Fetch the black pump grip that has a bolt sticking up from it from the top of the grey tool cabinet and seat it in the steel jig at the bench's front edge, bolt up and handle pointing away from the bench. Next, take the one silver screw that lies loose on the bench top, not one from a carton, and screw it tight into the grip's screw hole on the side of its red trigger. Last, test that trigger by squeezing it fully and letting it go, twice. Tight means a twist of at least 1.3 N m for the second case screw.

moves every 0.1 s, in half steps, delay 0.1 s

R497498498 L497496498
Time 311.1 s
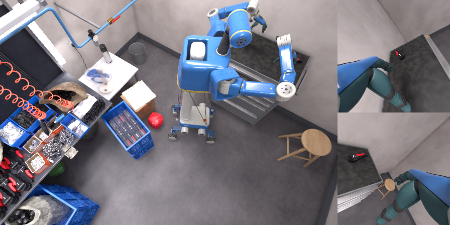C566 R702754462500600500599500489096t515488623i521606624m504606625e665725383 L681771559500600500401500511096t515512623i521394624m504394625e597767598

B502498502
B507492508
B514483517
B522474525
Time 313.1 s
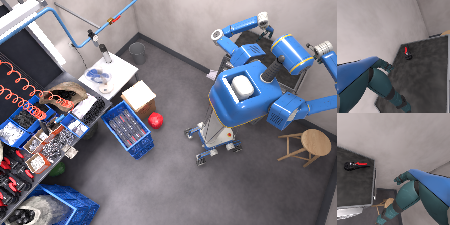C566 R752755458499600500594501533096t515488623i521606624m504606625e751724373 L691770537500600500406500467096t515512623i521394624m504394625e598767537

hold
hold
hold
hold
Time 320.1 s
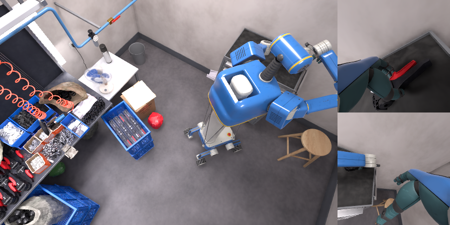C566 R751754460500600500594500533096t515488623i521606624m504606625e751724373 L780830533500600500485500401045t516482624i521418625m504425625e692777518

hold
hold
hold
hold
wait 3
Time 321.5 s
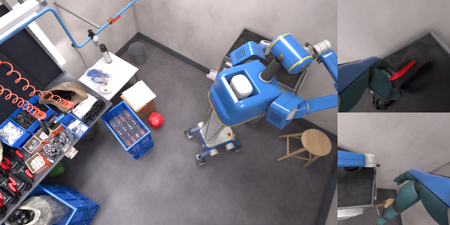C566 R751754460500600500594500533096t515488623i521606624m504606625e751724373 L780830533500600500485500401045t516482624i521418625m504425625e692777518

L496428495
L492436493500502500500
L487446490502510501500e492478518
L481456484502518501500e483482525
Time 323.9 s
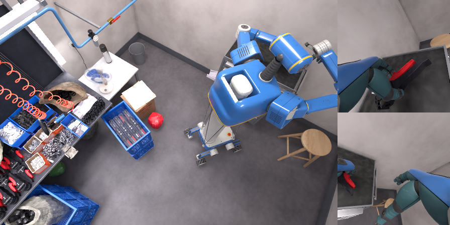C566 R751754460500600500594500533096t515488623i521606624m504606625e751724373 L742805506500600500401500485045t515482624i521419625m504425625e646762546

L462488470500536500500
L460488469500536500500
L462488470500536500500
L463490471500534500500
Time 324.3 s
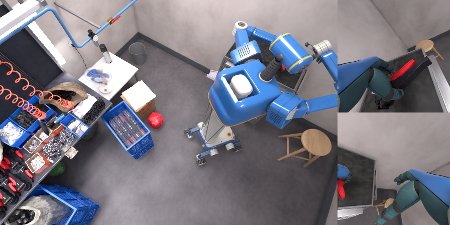C566 R751754460500600500594500533096t515488623i521606624m504606625e751724373 L735804500501600500401501511045t515482624i521418625m504424625e639757548

L477492480502522501500
hold
hold
hold
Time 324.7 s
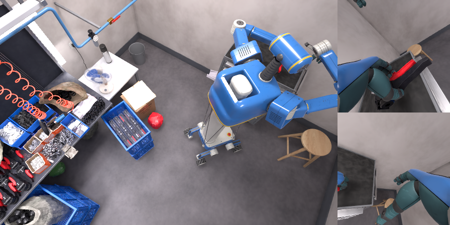C566 R751754460500600500594500533096t515488623i521606624m504606625e751724373 L730803497500600500404500528045t515482624i521418625m504424625e636754548

hold
hold
B497500504
B491499512
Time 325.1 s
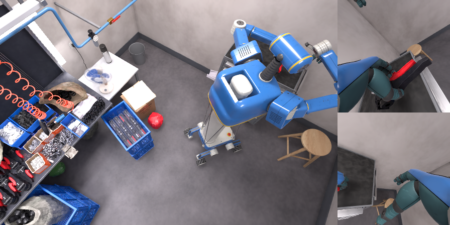C566 R751754460500600500594500533096t515488623i521606624m504606625e751724373 L730803497500600500404500527045t515482624i521418625m504424625e635754548

L495494497 B485499521
B479499529
B473499537
B467498544
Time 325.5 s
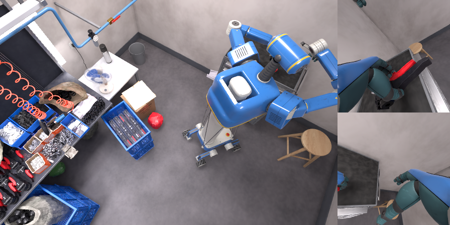C566 R744755464499600500592501538096t515488623i521606624m504606625e748724377 L720803500500600500402500522045t515482624i521418625m504424625e622754545

B462497551
B457496559
B454495564
B450495569
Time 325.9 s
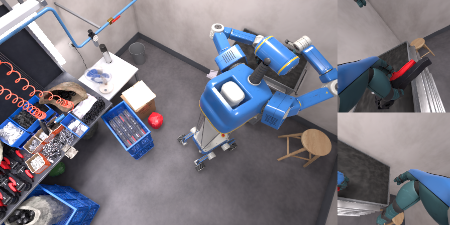C566 R714755475500600499584501554096t515488623i521606624m504606625e733724391 L685803506500600500400500504045t515482624i521418625m504424625e576754531

B446495575
B443494578
B442494580
B440494583
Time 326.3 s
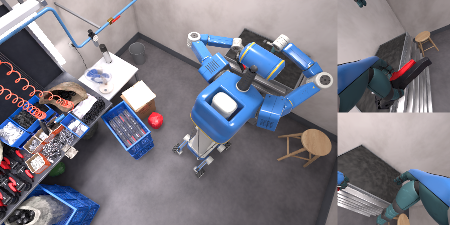C566 R682755480500600499572501569096t515488623i521606624m504606625e718724400 L647803504500600500401500485045t515482624i521418625m504424625e540754511

B441494582
B441493582
B441493581
Lt503472492m501511497 B442494580
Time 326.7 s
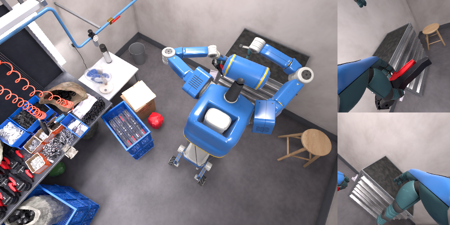C566 R639754477500600499553500585096t515488623i521606624m504606625e695724409 L599803492500600500408500461045t515482624i521418625m504424625e495754473

B444495577
B447495574
B450495569
B454496564
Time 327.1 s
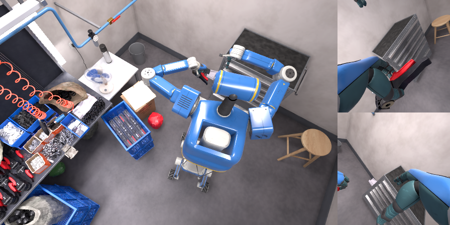C566 R602754464500600500532500595096t515488623i521606624m504606625e672725411 L559803470500600500420500440045t515481624i521418625m504424626e462754427

B459496557
B464497550
B469498543
B475499535
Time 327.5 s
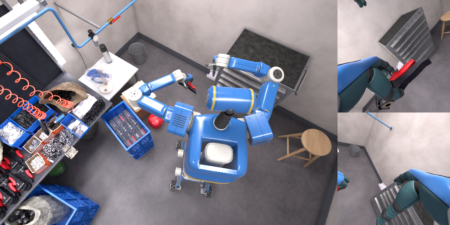C566 R576754450500600500515500599096t515488623i521606624m504606625e654725410 L533803448500600500431500427045t515481624i521418625m504424626e445755389

B480499527
B487499518
B493499510
B498501504
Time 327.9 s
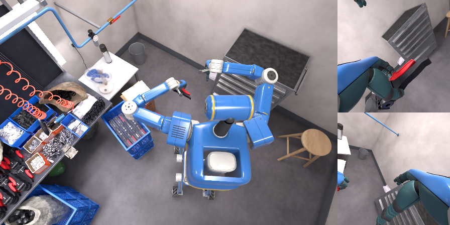C566 R565754441500600500506500600096t515488623i521606624m504606625e645725408 L522803435500600500438500422045t515481624i521418625m504424626e439754369

B498507506
B497514512
B494521519
B492528525
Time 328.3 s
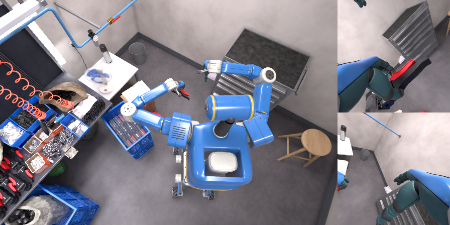C566 R559755441499600499503501600096t515488623i521606624m504606625e636724409 L517803434499600500440499420045t515481624i521418625m504424626e432754362

B489535531
B487541537
B486545543
B484551548
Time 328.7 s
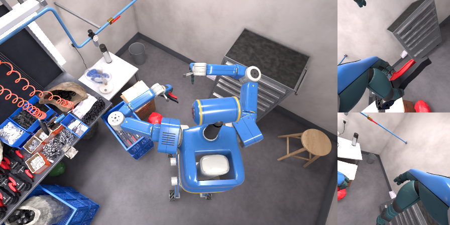C566 R534754435500600500494500600096t515488623i521606624m504606625e616724411 L492803424500600500447500415045t515481624i521418625m504424626e416754348

B482554551
B480559556
B479562559
B478566562
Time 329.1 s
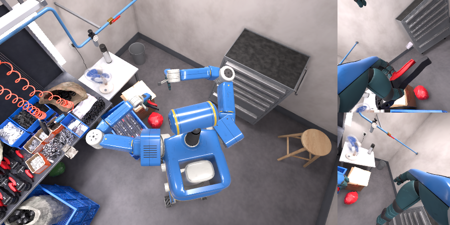C566 R492755422500600499479501598096t515488623i521606624m504606625e577724411 L452803405500600500461500408045t515481624i521418625m504424626e389754317

B477568564
B477568564
B477569565
B477568564
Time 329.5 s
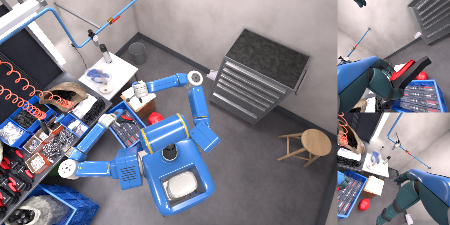C566 R443755396500600500461501592096t515488623i521606624m504606625e529724401 L407803372500600500479500402045t515481624i521418625m504424626e363754274

B477567564
B478565562
B479562559
B480559556
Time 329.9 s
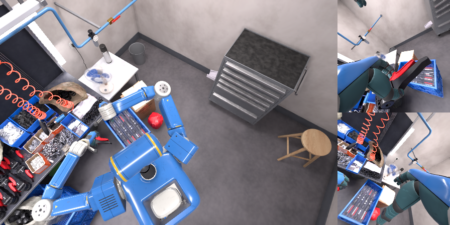C566 R399754361501600500444500583096t515488623i521606624m504606625e484724383 L369803330500600500498500400045t515481624i521418625m504424626e344754226

B482556552
B483551548
B485546543
B487541539
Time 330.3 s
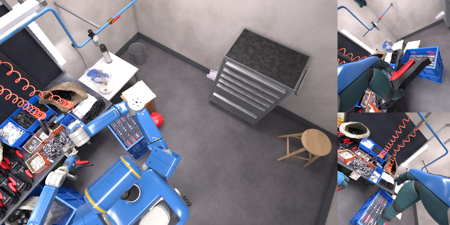C566 R367755322501600500430500572096t515488623i521606624m504606625e444725357 L342803286500600500516500401045t515481624i521418625m504424626e336755177

B490535533
B492528527
B494521520
B495514513
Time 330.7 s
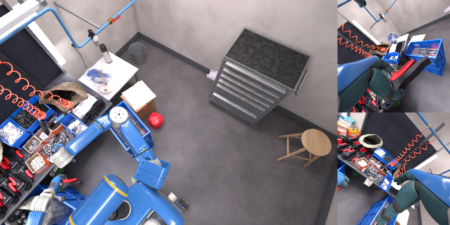C566 R354754301501600500424500566096t515488623i521606624m504606625e430725346 L332803264500600500524500403045t515481624i521418625m504424626e335755158

B498507507
B503503503
B512502501
B524504502
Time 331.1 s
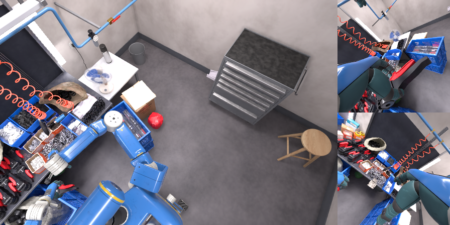C566 R350754294500600500423500564096t515488623i521606624m504606625e425725341 L330802257500600500527500404045t515481624i521418625m504424626e334755152

B537506503
B547508505
B554510506
B559511506
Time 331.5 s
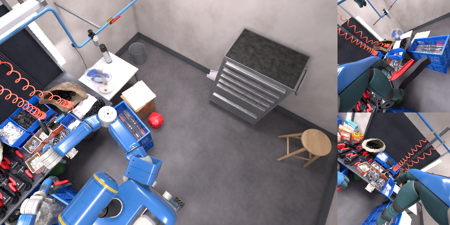C566 R338754302500600500422500563096t515488623i521606624m504606625e410725348 L318802264500600500528500404045t515481624i521418625m504424626e323754157

B564512506
B564511507
B562511507
B558510506
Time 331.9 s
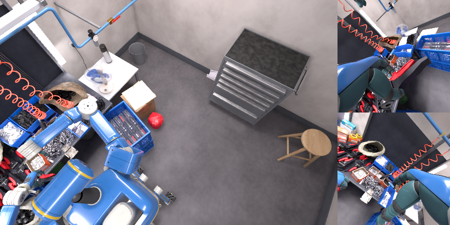C566 R311754312500600500421500561096t515488623i521606624m504606625e384724360 L292803274500600500530500405045t515481624i521418625m504424626e300754167

B552509505
B542507505
B531505504
B520503502
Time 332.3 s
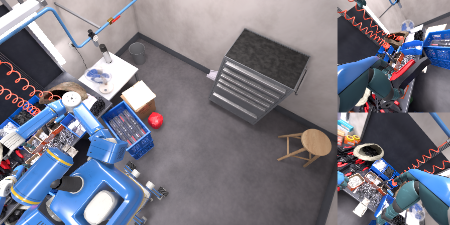C566 R288755322501600500420501560096t515488623i521606624m504606625e362724370 L270803283501600500531500405045t515481624i521418625m504424626e281754176

hold
hold
hold
hold
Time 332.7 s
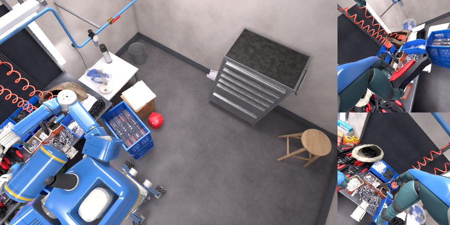C566 R285755323501600500420501560096t515488623i521606624m504606625e357724373 L266803284500600500532500405045t515481624i521418625m504424626e277754178

hold
hold
hold
hold
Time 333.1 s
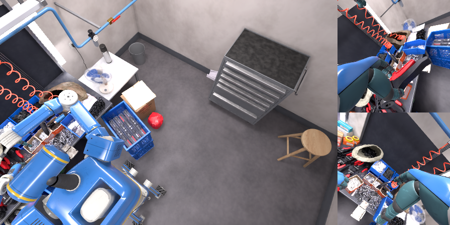C566 R285754323500600500420500560096t515488623i521606624m504606625e357724372 L267803285500600500532500405045t515481624i521418625m504424626e277754178

hold
hold
hold
hold
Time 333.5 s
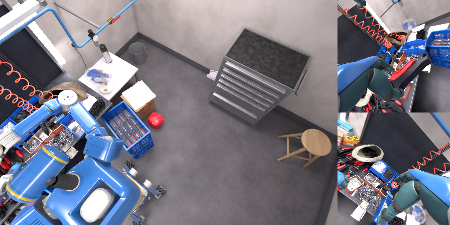C566 R285754323500600500420500560096t515488623i521606624m504606625e357724372 L267803284500600500532500405045t515481624i521418625m504424626e277754178

R502502497496500500500
R505506487488500500500e501506503
R509512477479500499500e507508509
R509516468470500499500e507512509
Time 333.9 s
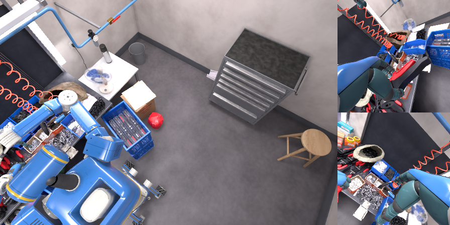C566 R285755322501600496420503560096t515488623i521606624m504606625e357725372 L266803284500600500532500405045t515481624i521418625m504424626e277754178

R513518459460502497500e509518512
R515518451452506495500e509520512
R518516441443508494500e512520514
R522508432433512491500e518524520
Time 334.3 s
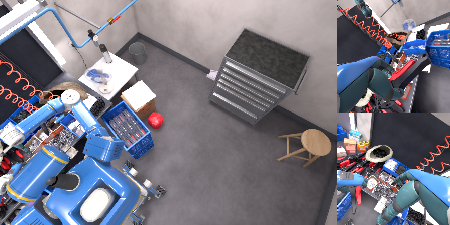C566 R287759312502595469421521558096t515488623i521606624m504606625e359728375 L267803284500600500532500405045t515481624i521418625m504424626e277754178

R528496426425516486500e520528521
R530482425417520479500e522534522
R529466427409526474500e524534521
R526450436405532467500e526534520
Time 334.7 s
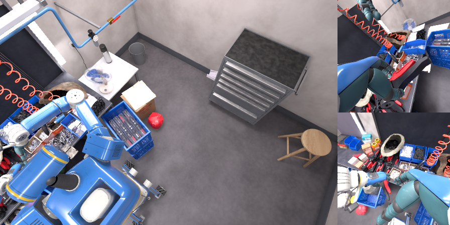C566 R292757292504559419434562542096t515488623i521606624m504606625e364735380 L267803284500600500532500405045t515481624i521418625m504424626e277754178

R519432448401536460500e531536523
R510418467394540451500e532540521
R499410490390542442500e536542521 Le499500502
R487410518388544434500e538540522
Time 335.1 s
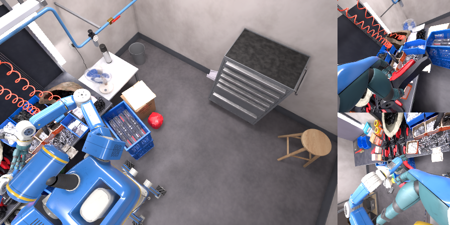C566 R294743282489500401460592504096t515488623i521606624m504606625e369740384 L267803284500600500532500405045t515481624i521418625m504424626e277754178

R474416548387544428500e542538520
R461430574385546423500e541542517
R454454598385544420500e544542517
R451482618383544419500
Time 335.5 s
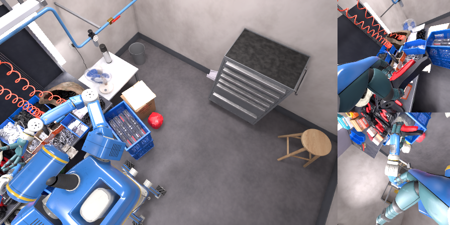C566 R286724292444446437497577436096t515488623i521606624m504606625e378747388 L267803284500600500532500405045t515481624i521418625m504424626e277754178

R453514630386544418500
R459546636387544419500
R473576633389546420500
R489602628392548423500
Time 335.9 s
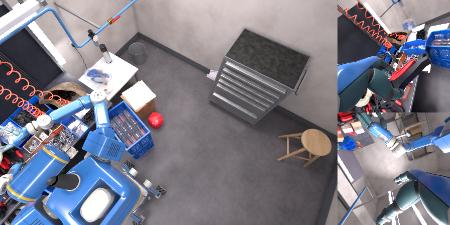C566 R274727321405468504494503400096t515488623i521606624m504606625e388755390 L267803284500600500532500405045t515481624i521418625m504424626e277754178

R510620613399548427500
R527630600405550430500e542518504
R544636582411550434500e540512503
R557632564423550438500
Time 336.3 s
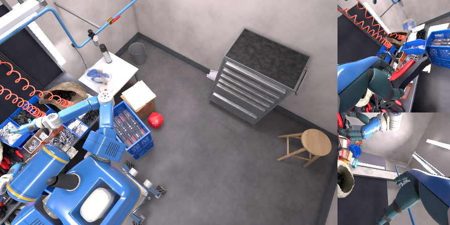C566 R275755347415539536448450431096t515488623i521606624m504606625e397761392 L267803284500600500532500405045t515481624i521418625m504424626e277754178

R571626549429550439500
R578612532439548446500
R580598522449544449500
R581584513458538454500
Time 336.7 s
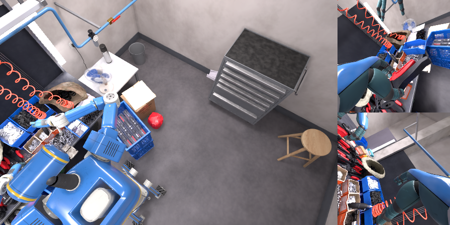C566 R290784358455585526411458484096t515488623i521606624m504606625e405764392 L267803284500600500532500405045t515481624i521418625m504424626e277754178

R578570506466534459500
R568554503472530465500
R557540499478526471500
R545530499484520479500
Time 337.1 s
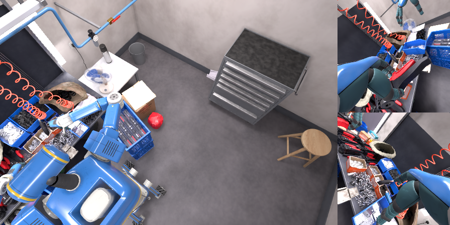C566 R309802359490599506402489519096t515488623i521606624m504606625e411765392 L267803284500600500532500405045t515481624i521418625m504424626e277754178

R532518498490512485500
R519508500495506492500
hold
hold
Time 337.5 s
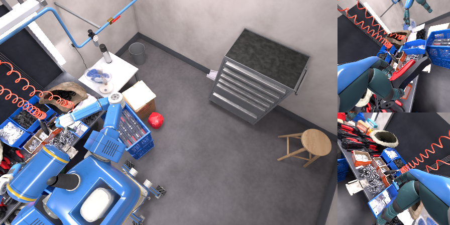C566 R315806358500600500404500527096t515488623i521606624m504606625e412765392 L267803285500600500532500405045t515481624i521418625m504424626e277754178

hold
hold
hold
R504494498
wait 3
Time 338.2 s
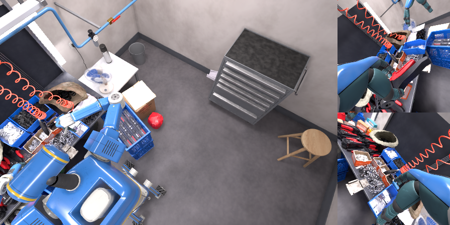C566 R315805358500600500404500527096t515488623i521606624m504606625e412765392 L267803285500600500532500405045t515481624i521418625m504424626e277754178

L503498499
R503504499e497510501 L503504499e499510502
R503516499e497522501 L503514499e499522502
R503530499e498534499 L503526499e499534502
R503540499e498540499 L503538499e499542502
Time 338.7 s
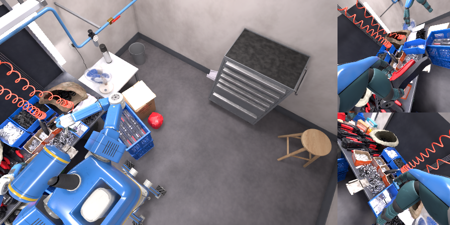C566 R315807358500600500404500527096t515488623i521606624m504606625e412767392 L267805284500600500532500405045t515481624i521418625m504424626e277756178

R503550499e498548499 L503550499e499550502
R503554499e498554499 L503554499e499554502
R503548499e498552499 L503546499e499550502
R503544499e498548499 L503540499e499548502
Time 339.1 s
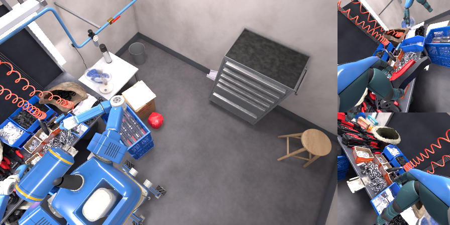C566 R315819358500600500404500527096t515488623i521606624m504606625e412779391 L267817284500600500532500405045t515481624i521418625m504424626e277769178

R504542500e498544499 L503538499e499546502
R504542500e498544499 L503540499e499546502
R503540499e497544501 L503538499e499544502
R503542499e496546500 L503540499e499546502
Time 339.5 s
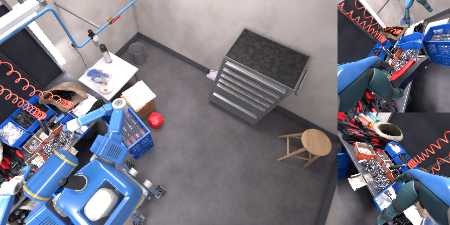C566 R315829358500600500404500527096t515488623i521606624m504606625e413789391 L267826284500600500532500405045t515481624i521418625m504424626e277778178

R503544499e497548501 L503542499e499546502
R503544499e497548501 L503542499e499546502
R503542499500500500500e497546501 L503540499e499546502
R503544499e497548501 L503542499e499548502
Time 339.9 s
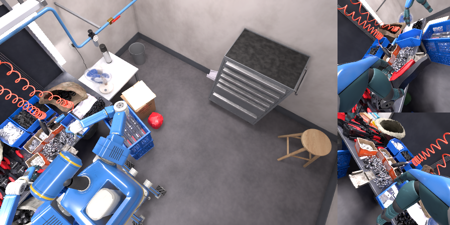C566 R315839358500600500404500527096t515488623i521606624m504606625e413799391 L267836284500600500532500405045t515481624i521418625m504424626e277788178

R503540499e497546501 L503538499e499546502
R503532499e497542501 L502530501e499542502
R503520499e497528501 L502518501e499530502
Re497512501 L501506498e499516502
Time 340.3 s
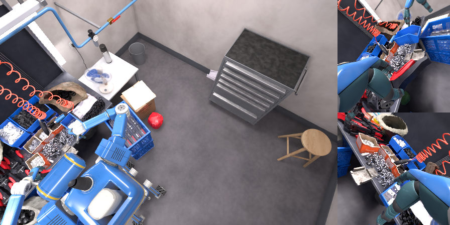C566 R315847358500600500404500527096t515488623i521606624m504606625e412806391 L267844285500600500532500405045t515481624i521418625m504424626e277795178

Le500506500
hold
hold
hold
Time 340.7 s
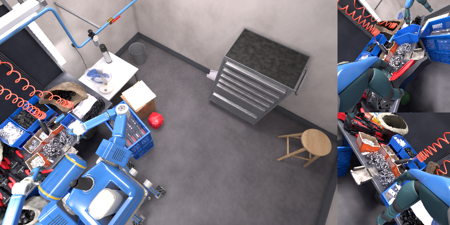C566 R315847358500600500404500527096t515488623i521606624m504606625e412807392 L267845284500600500532500405045t515481624i521418625m504424626e277797178

Rt500504501i500496501m500495500 L520500521500514500500
Rt500512501i500488501m500488500 L536502542500528500500
Rt500511501i500487501m500488500 L542502550499534502500
Rt500513500i500488500m500488500 L542502550499536502500
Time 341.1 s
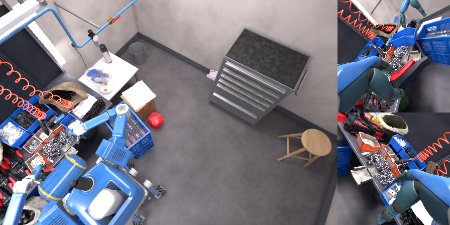C566 R315848358500600500404500527094t515492624i521600625m504601625e412807392 L270846289500600500522500403045t515481624i521418625m504424626e275800182

Rt500511500i500489500m500488500 L542502550500536500500
Rt500512500i500489500m500488500 L544502551502534501500
Rt500502500i500501500m500497500 L542502550502534501500
Rt500509500i500496500m500499500 L541502548500534500500
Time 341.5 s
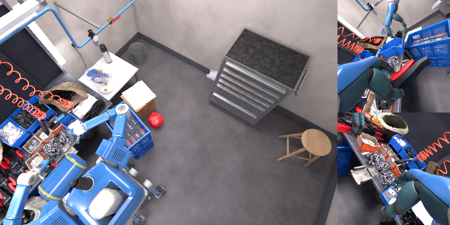C566 R315848358500600500404500527063t515507624i521585626m504586625e412807392 L279847300500600500497500400045t515481624i521418625m504424626e271807194

Rt500504500i500496500m500495500 L542502550500534500500
Ri500496500m500495500 L544504551500534500500t501472493m501512497
Rt500502500i500497500m500495500 L540508549502534501500
Rt500510499i500494499m500498499 L538514546502534501500
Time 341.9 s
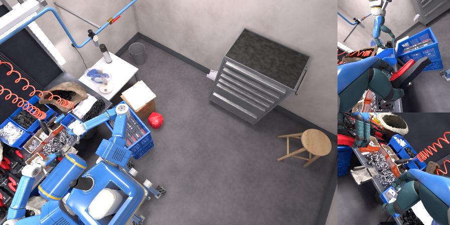C566 R315848358500600500404500527053t515513624i521581626m504581625e412807392 L288849312500600500469500405045t515482624i521419625m504425626e267813211

Rt500499500i500499500m500499500 L532522540500528500500
Rt500499500 L528526535500522500500
Ri500502500 L523536528502518501500
L518542525502516501500
